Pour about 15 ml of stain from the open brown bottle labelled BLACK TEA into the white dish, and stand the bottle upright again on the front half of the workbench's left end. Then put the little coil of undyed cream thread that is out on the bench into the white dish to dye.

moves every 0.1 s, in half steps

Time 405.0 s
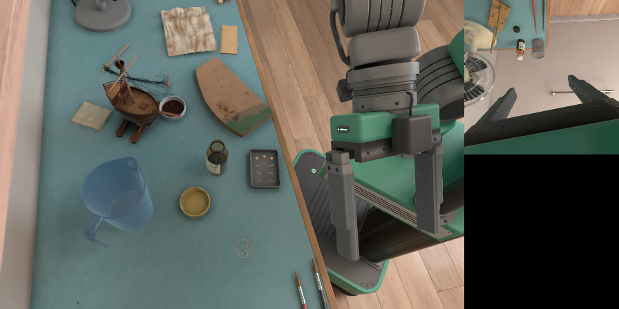C563 R553597269515556419594517528110e616544352

hold
R496504502500500504500
R492510508502502510500
R481520513503504520500
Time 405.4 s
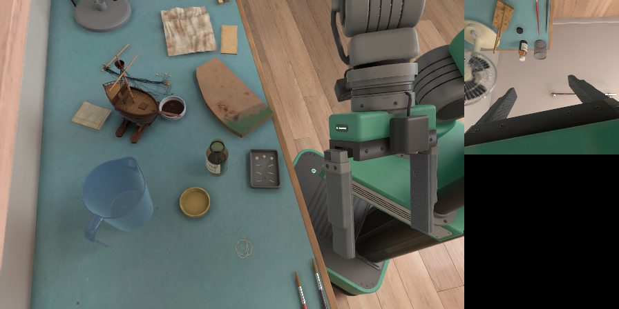C563 R552598270511558419594521528110e617544352

R469534521505506534496
R455548526508506546500
R443558532514504555500
R435566533517500561500
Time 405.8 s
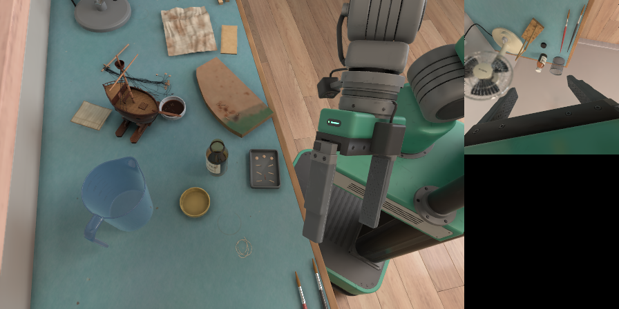C563 R541609276488563423582550528106e627545353

R432570535521496561496
R434570539528494559500
R436572543532494557500
R440572552536494558500
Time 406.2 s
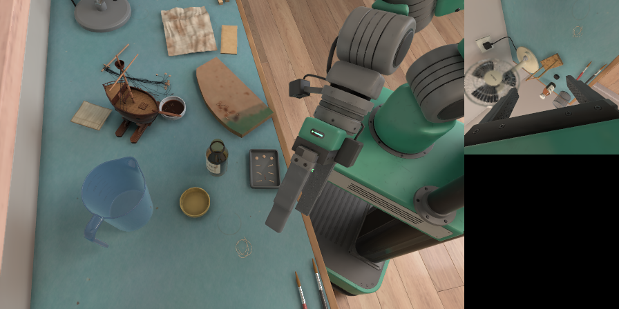C563 R528624284465566434554572544102e631547354

R446572558538494554496
R455570568542496550500
R465568577548498546500
R475562583552500540500
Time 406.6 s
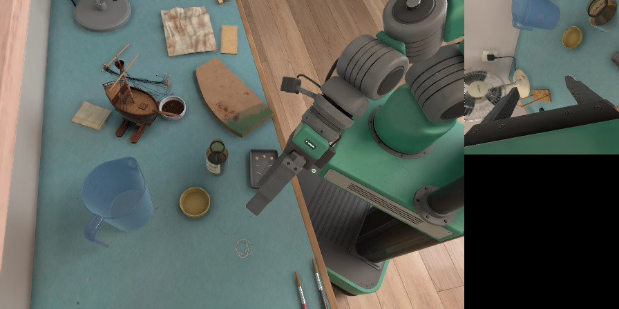C563 R519638299444568453527569568098e634548357

R478560587553500534495
R482560591555500528500
R484558593557498524500
R482556591559496518500
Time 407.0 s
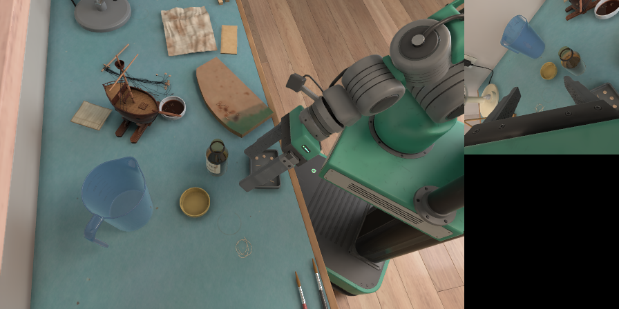C563 R516650318431569479514541590093e634549360

R478554585559492514500
R475548571554490510500
R476538555544488506497
R478528537534490503500
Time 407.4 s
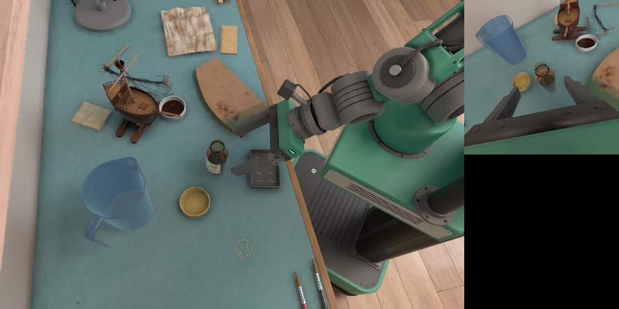C563 R511660332428569498504507600093e623547356

R485518521522492501500
R492510510510496500500
hold
hold
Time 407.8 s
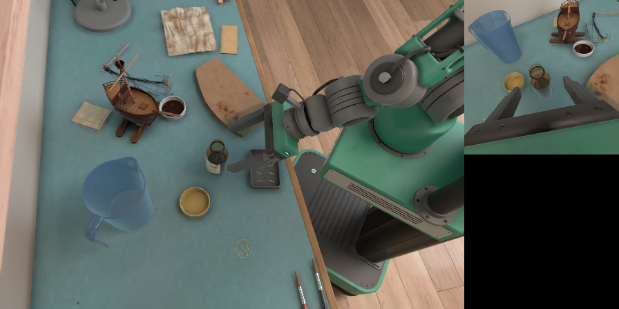C563 R509661334427569501501500600090e618547354

hold
hold
R494508500502500500497
R486518499502500500488
R474534497500500500500
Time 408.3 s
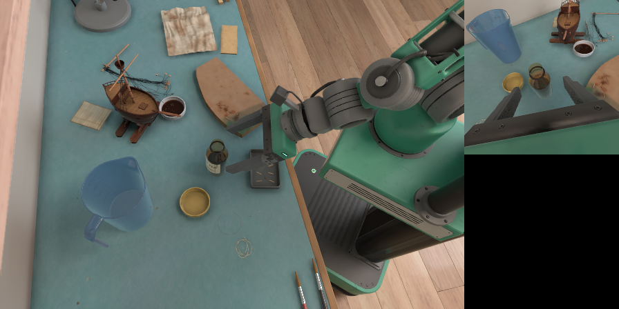C563 R508663334427569501502499600090e615547352

R464546497498500500479
R462548498
R466538501500500500480
R476524499
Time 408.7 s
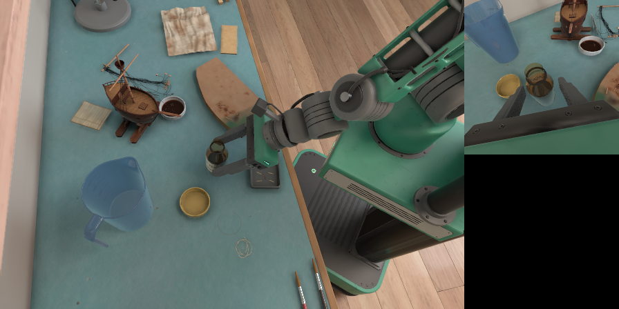C563 R501672333427569501502500600066e601549347

R484516499
hold
hold
hold
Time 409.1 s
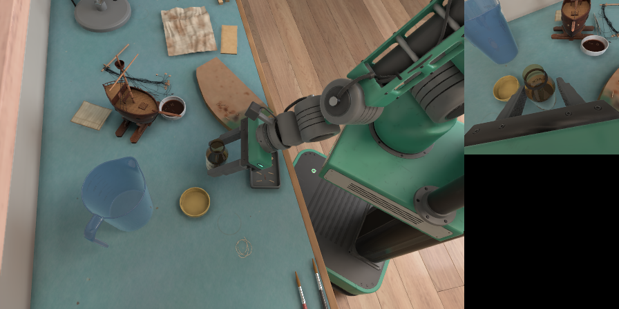C563 R499674333427569501502500600064e598550345

R500500500500500500460
R500500500500500500460
R500500500500500500460
R500500500500500500460
R500500500500500500460
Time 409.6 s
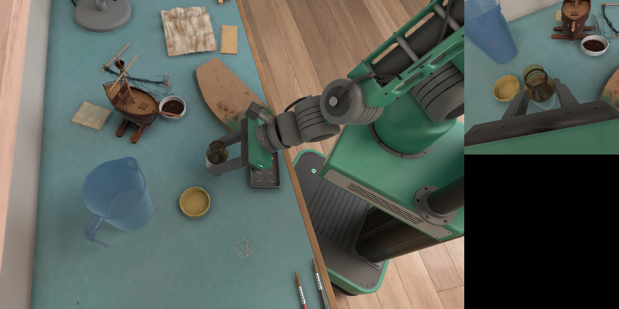C563 R498674333427569501502500600050e598550345

R500500500500500500490
R500500502500500500490
R500500502500500500490
hold
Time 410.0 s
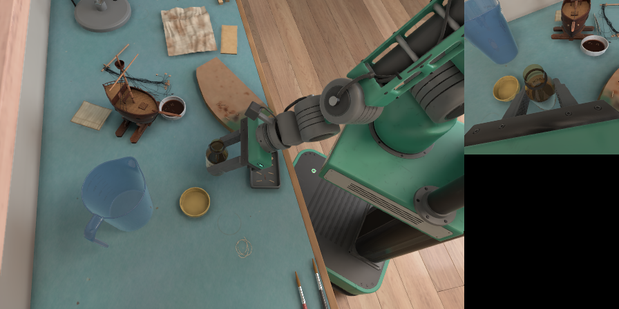C563 R498674333427569501502500600049e598550345

hold
hold
hold
hold
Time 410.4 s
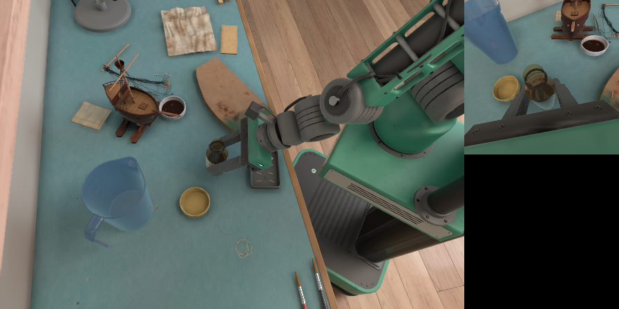C563 R498674333427569501502500600049e598550345

R500490500
R500478504502498500500
R497464518508496500500
R494456538516494501500
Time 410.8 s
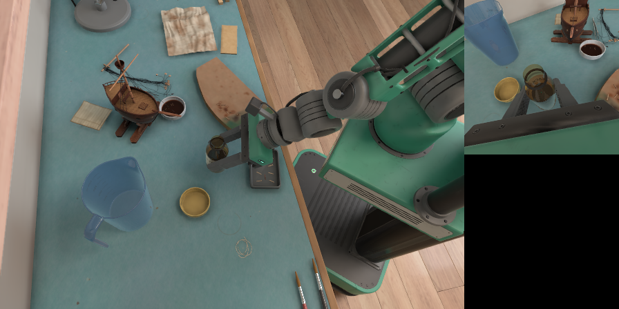C563 R499671334427569501501499600049e601549347

R488462558524490499500
R481470573530488497500
R477482583534488497500
R472488585534488497500
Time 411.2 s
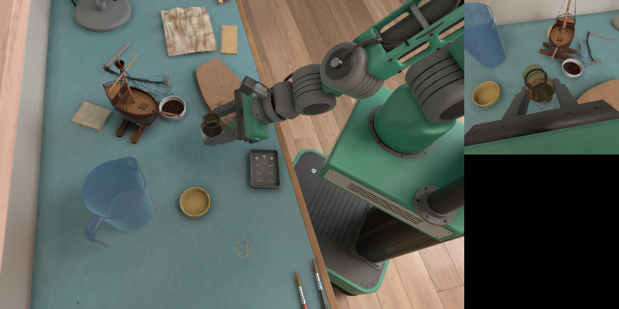C563 R495664349428569509492478597049e605548350

R468492585534486495500
R464492587534486495500
R460492584534488495500
R459494582534488495500
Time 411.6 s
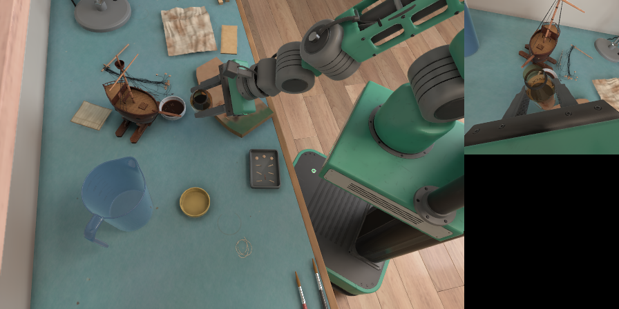C563 R488662367429568519481455587049e599549352

R457496578534486493500
R457500576534486491500
R457504570534486491500
R457510560532486491500
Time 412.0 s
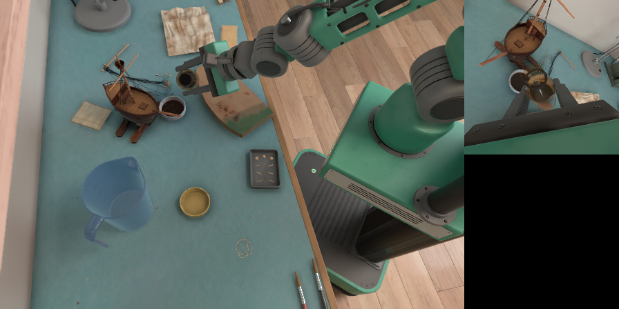C563 R478663383431566528469437572049e590551354

R460516552532484491500
R460524544532482489500
R465530533532482489500
R469534523528484489500
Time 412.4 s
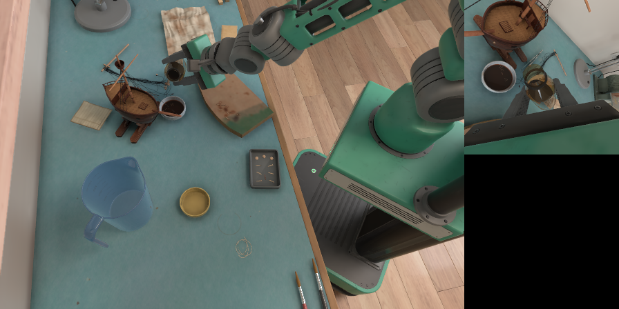C563 R470667393432565535456426551049e579556356

R477532513524486491500
R484526507518488493500
R488520501512492497500
R492512500508496498500
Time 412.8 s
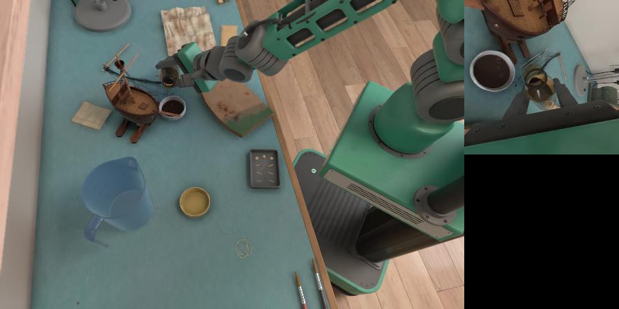C563 R466673395432563538448423536049e572561357

Re502508500
hold
R502500498
hold
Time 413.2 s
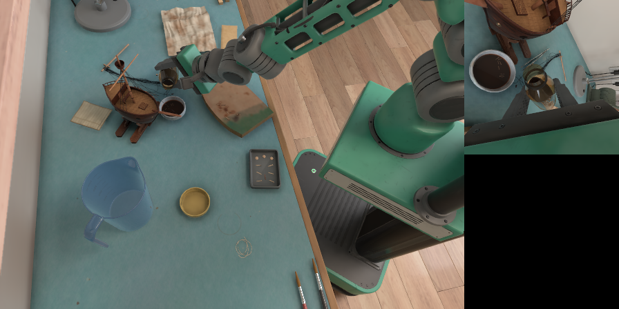C563 R466674395432563538447422534049e571562356

R500500500500498500500
R500500500504496498500
R498502502508492496500
R496504500512488493500
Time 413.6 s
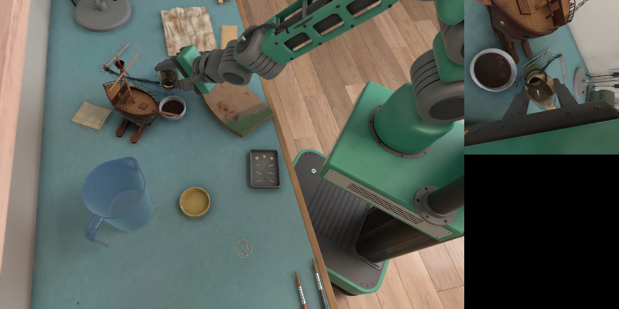C563 R466674395432563538445422530049e571562357

R494506502516484491500
R492506502518482489500
R492506500520482489500
R494504500520482489500
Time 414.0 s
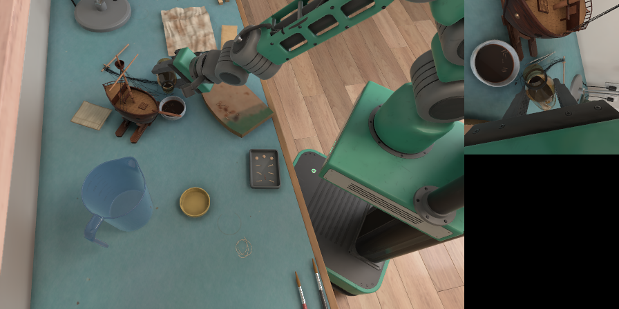C563 R464676395432563538436424513049e570563357

R494502498520482489500
R492500498520482489500
R490500498522480489500
R490500498522478489500
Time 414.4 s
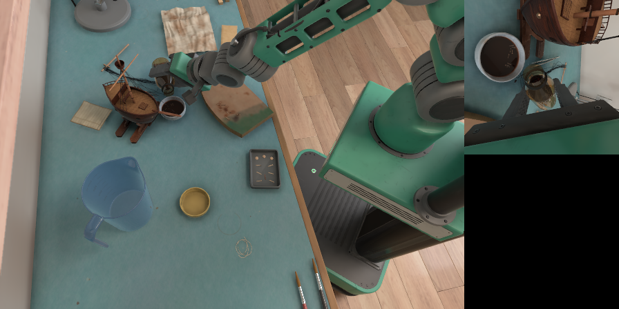C563 R463676395432563538430428495049e568564357

R490500496522478489500
R492500496520480489500
R492500496518484491500
R494498498514488493500
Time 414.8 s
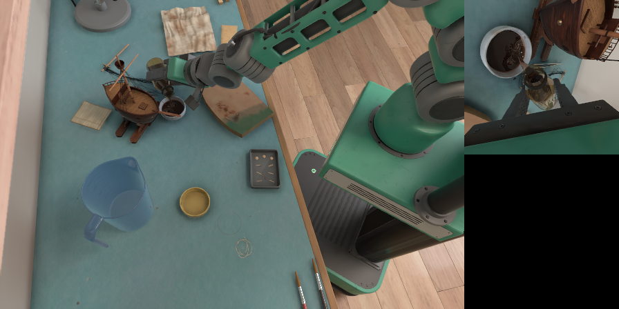C563 R461677394432563538427438472049e567565356

R496498498510492494500
hold
hold
hold
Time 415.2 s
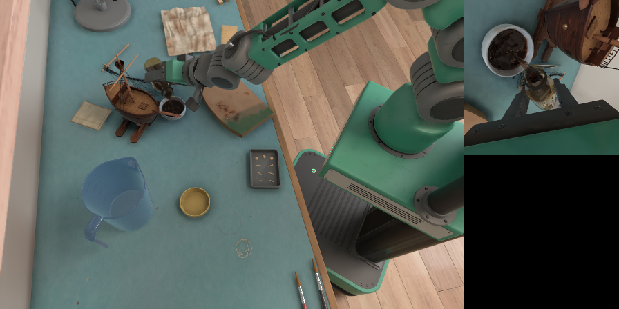C563 R460676393432563538426441466049e567565356

hold
R502500500496502502500
R504500502492506504500
R506500504488512507500
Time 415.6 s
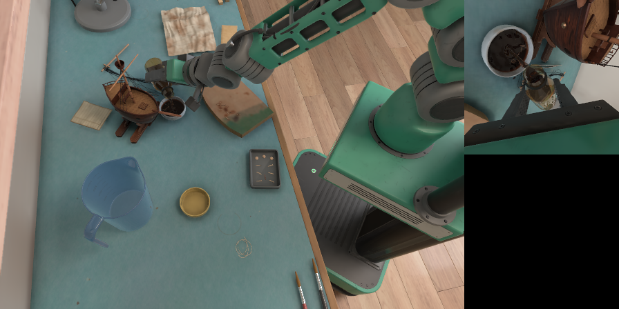C563 R460677394432563538427439470049e567565356

R508500504484516511500
R508498504480518511500
R510496504478520511500
R508498502480520511500
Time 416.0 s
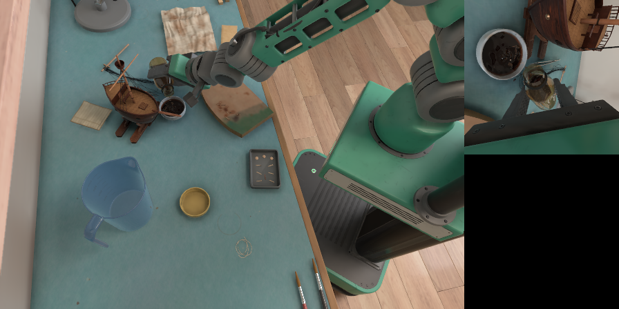C563 R462676395432563538429430488049e568564357

R508498502482518511500
R508498502482518509500
R508498502482516509500
R506498500486514507500
